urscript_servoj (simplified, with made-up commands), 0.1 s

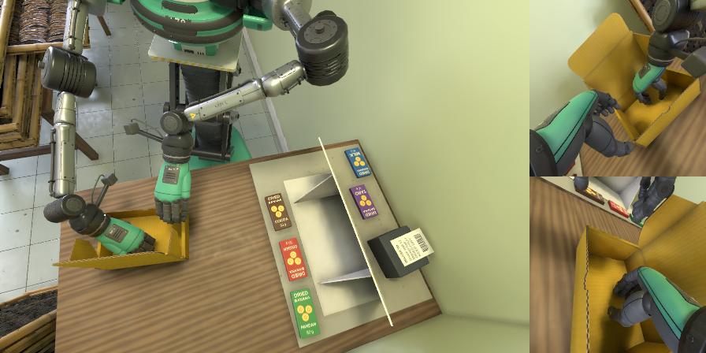R joints 62 7 -48 34 78 -61 -64, 618 -43 858, 1 3 -100, 32 95 3, 25, tips 15 27 125, 21 67 125, 4 67 125, -12 68 121, -27 70 109. L joints 105 29 -119 106 44 -60 97, 532 47 979, 14 0 -99, -99 2 -14, 67, tips 15 -6 124, 21 -88 126, 4 -88 125, -12 -88 122, -27 -90 109. Torso joints 328. Base. Camera 711 230 1606, -42 7 -91, -9 99 12
right: servoj([1.0747, 0.1214, -0.8417, 0.5922, 1.3575, -1.0664, -1.1179])
right: rq_move(189)
right: set_thumb([0.015, 0.027, 0.125])
right: set_index([0.021, 0.067, 0.125])
right: set_middle([0.004, 0.067, 0.125])
right: set_ring([-0.012, 0.068, 0.121])
right: set_little([-0.027, 0.070, 0.109])
left: servoj([1.8363, 0.5135, -2.0824, 1.8560, 0.7614, -1.0478, 1.6860])
left: rq_move(77)
left: set_thumb([0.015, -0.006, 0.124])
left: set_index([0.021, -0.088, 0.126])
left: set_middle([0.004, -0.088, 0.125])
left: set_ring([-0.012, -0.088, 0.122])
left: set_little([-0.027, -0.090, 0.109])
set_torso([0.328])
set_base([0.000, 0.000, 0.0000])

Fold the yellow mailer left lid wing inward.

right: servoj([1.0632, 0.1135, -0.8363, 0.5642, 1.3652, -1.0566, -1.1397])
right: rq_move(165)
right: set_thumb([0.023, 0.018, 0.126])
right: set_middle([0.004, 0.067, 0.126])
right: set_ring([-0.012, 0.069, 0.121])
left: servoj([1.7562, 0.5443, -1.9958, 1.8492, 0.7310, -1.0906, 1.6292])
left: rq_move(76)
left: set_ring([-0.012, -0.087, 0.122])
